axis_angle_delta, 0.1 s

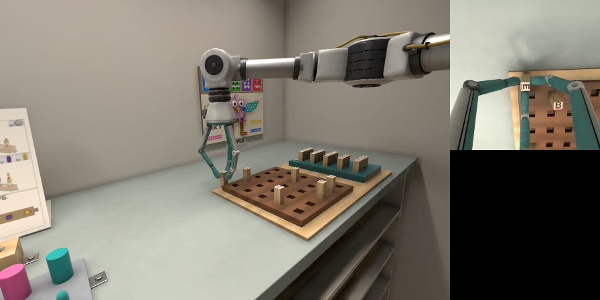R 674 -12 53, 0 0 -100, -46 -89 0, 22, tips 0 -17 200, 15 9 200, -15 9 200. Base. Camera 183 303 258, 81 -53 -23, -56 -83 -5

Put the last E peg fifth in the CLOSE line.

position: 0.0 0.0 -0.4; gripper: 1.3; thumb: 0.0 0.5 -0.1; index: -0.5 -0.3 -0.1; middle: 0.5 -0.2 -0.1
base: 0.0 0.0 0.0
